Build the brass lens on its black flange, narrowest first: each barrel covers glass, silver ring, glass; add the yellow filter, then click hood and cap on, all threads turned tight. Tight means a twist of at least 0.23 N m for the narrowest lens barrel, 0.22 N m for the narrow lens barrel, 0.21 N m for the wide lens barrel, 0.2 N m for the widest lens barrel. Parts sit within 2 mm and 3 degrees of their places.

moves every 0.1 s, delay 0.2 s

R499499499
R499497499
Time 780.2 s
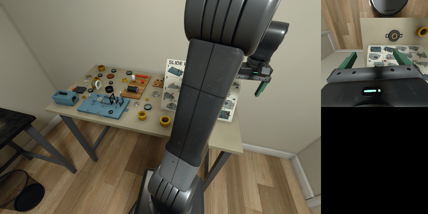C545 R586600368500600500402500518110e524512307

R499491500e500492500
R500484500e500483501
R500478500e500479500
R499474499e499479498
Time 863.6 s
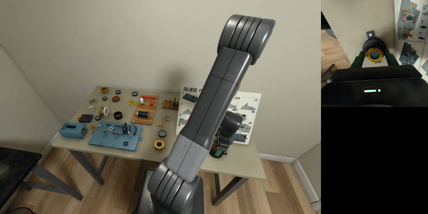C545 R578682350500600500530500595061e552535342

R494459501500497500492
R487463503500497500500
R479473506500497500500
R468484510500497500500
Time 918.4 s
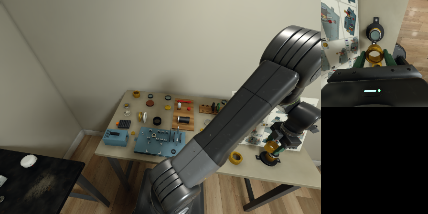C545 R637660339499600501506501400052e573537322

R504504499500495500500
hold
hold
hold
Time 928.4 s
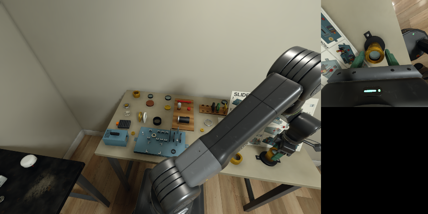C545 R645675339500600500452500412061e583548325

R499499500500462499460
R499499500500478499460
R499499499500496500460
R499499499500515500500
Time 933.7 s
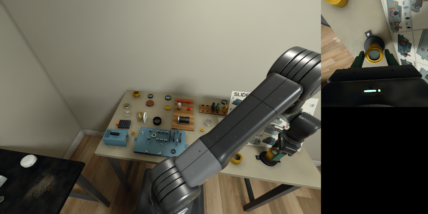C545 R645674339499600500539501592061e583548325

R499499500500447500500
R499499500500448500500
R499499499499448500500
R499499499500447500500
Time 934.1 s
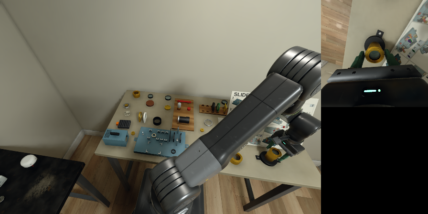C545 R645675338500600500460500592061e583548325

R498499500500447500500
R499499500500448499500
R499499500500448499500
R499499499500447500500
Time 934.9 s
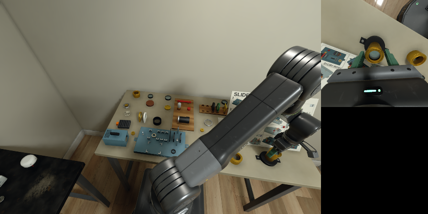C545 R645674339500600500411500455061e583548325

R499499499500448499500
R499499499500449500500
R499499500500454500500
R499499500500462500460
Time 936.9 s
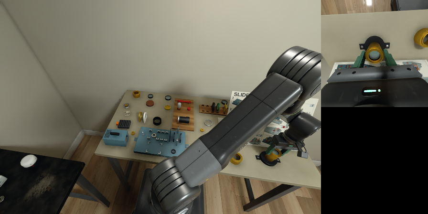C545 R645675339500600500402500522053e583548325

R499499499500553500500
R500499499500553500500
R500499499500553500500
R499499500500553500500
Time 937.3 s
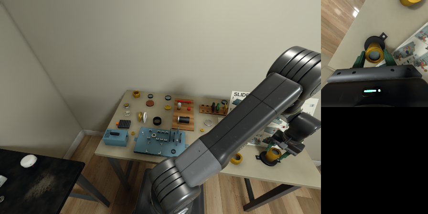C545 R645675338500600499448501586053e583548325

R499499500500553500500
R499499499500553500500
R499499499500553500500
R499499499500553500500
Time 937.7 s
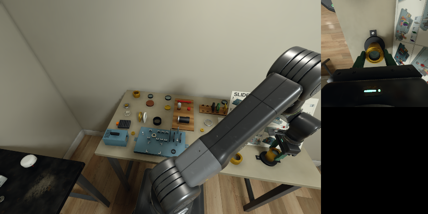C545 R645675339499600499527501596053e583548325

R499499499500553500500
R499499499500552500500
R499499499500552500500
R499499499500553500500
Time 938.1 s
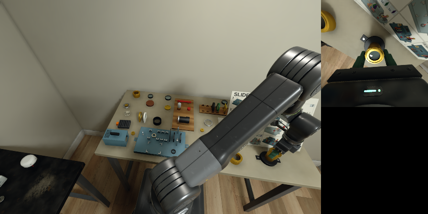C545 R645675338499600500589501546053e583548325

R499499499500553500500
R499499499500552500500
R499499499500546500500
R499499499500537500500
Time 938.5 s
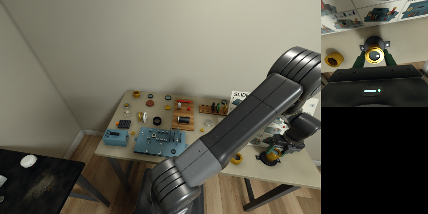C545 R645675339499600500595501467053e583548325

R499499499500521500500
R499499499500507500500
hold
hold
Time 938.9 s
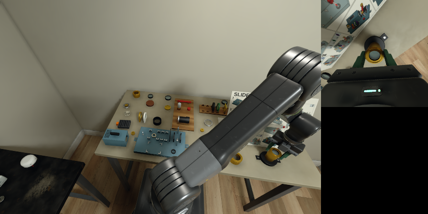C545 R645675339499600500564501423053e583548324

R499499499500500500510
R499499499500497500508
R499499499500484500500
R499499499500469500500
R499499500500457500500
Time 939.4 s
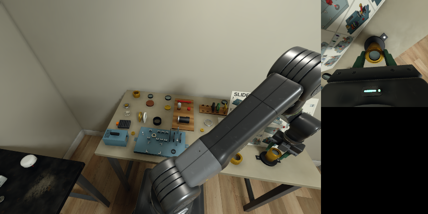C545 R645675339499600500565501424053e583548324

R499499500500451500500
R499499500500449500500
R499499499500448500500
R499499499500447500500
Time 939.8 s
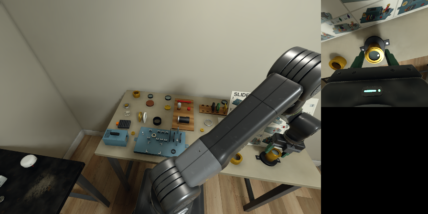C545 R645675339499600500597501474061e583548325

R499499499500447500500
R499499500500448500500
R499499500500448500500
R499499499500448500500
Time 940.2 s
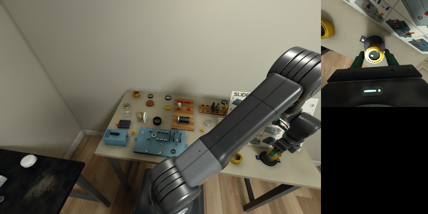C545 R645675338499600499585501552061e583548325

R499499499500448500500
R499499499500447500500
R499499500500447500500
R499499500500448500500
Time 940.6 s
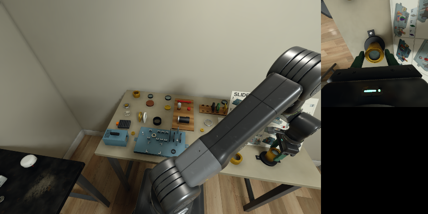C545 R645675338500600499521501598061e583548325

R499499499500448500500
R499499499500448500500
R499499499500449500500
R499499500500454500500
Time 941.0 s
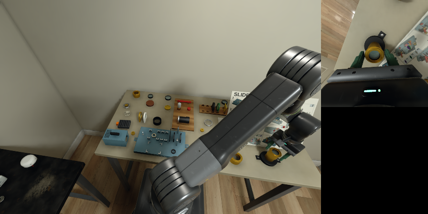C545 R645675338500600499444501583061e583548325

R499499500500463500460
R499499500500479500460
R499500499500495499460
R499500499500513499500
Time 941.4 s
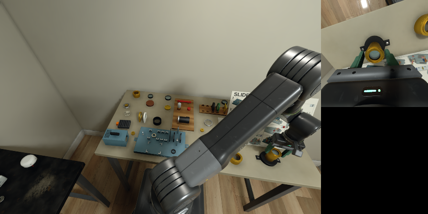C545 R645674339500600500404500528061e583548325

R499499500500528500460
R499499500500540500490
R499499500501546500490
R499499500501548500490
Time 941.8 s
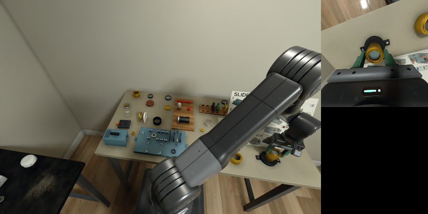C545 R645675338500600499409501542053e583548325

R499499499500549500500
R499499499500549500500
R499499499500548500500
R499499500501549500500
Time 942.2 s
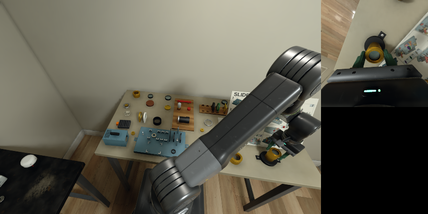C545 R645675338500600499461501592053e583548325

R499499500501549500500
R499499499500544500500
R499499499500538500500
R499499500500525500500
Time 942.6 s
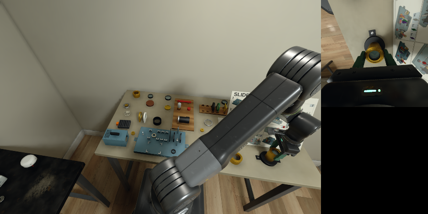C545 R645675338500600499531501595054e583548325

R499499500500514500500
R499499500500509500500
R499499500501507500500
hold
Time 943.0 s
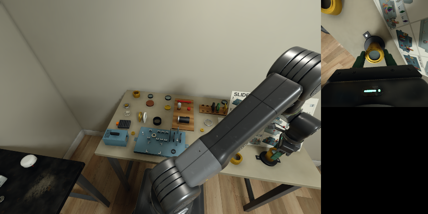C545 R645675338499600499564501577054e583548325

hold
R499499499500502499514
hold
hold
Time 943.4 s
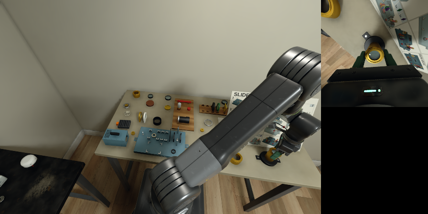C545 R645675339499600500567501575053e583548325

hold
hold
R499499500500501500500
hold
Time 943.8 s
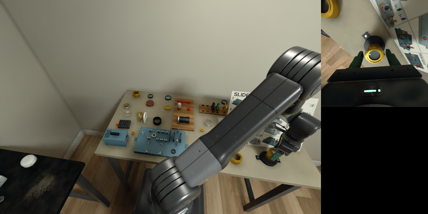C545 R645675338500600500568501574067e583548325

hold
hold
R499490499
R499479500500499500500
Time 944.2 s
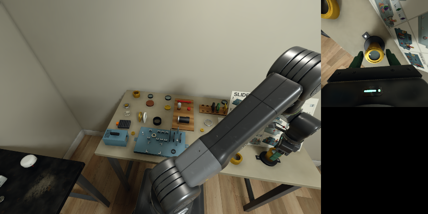C545 R645675339500600499568501573067e583548325

R498468502500495500500
R497460505500491499492
R496455513499489499500
R494453521499487499500
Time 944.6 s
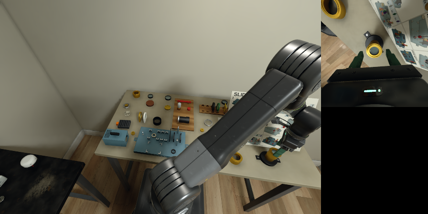C545 R645664339500600499564501577067e579544323

R493454526499487499500
R492456528499487499500
R491458530499487499500
R491459532499487499500
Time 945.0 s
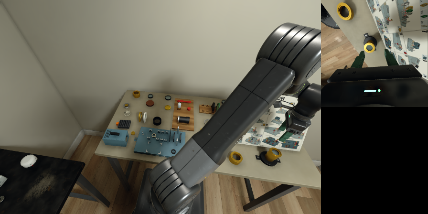C545 R643644349502600498548501588059e569535323

R492462535500487499500
R492466538500487499500
R492470541500487498500
R491475544500487498500
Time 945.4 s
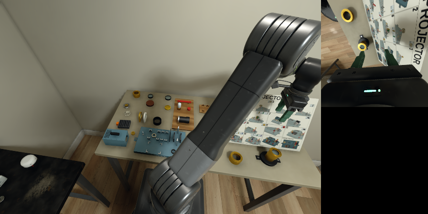C545 R640626364504600498529501596059e562531326

R491481547500487499500
R492486550500487499500
R493491551500487498500
R492497551500487498500
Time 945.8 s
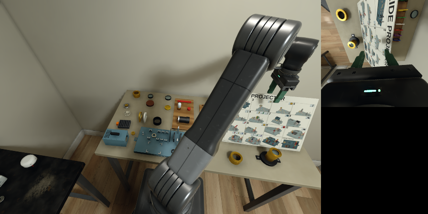C545 R636616385507600498509501600059e558533334

R492503550501487498500
R492508550501487498500
R491515547501487499500
R490523545501487499500
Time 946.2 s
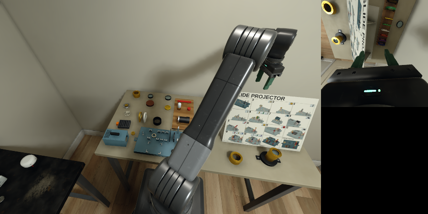C545 R634616408510600500489501599059e559542346

R490529541501487498500
R490534537501487498500
R490538531501487498500
R490542528501487498500
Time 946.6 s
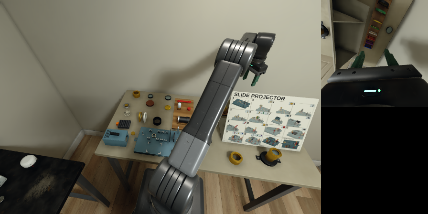C545 R630628428511599502469501595059e559555359

R490544525501487499500
R489545523501487499500
R490545522502487499500
R491545520502487499500
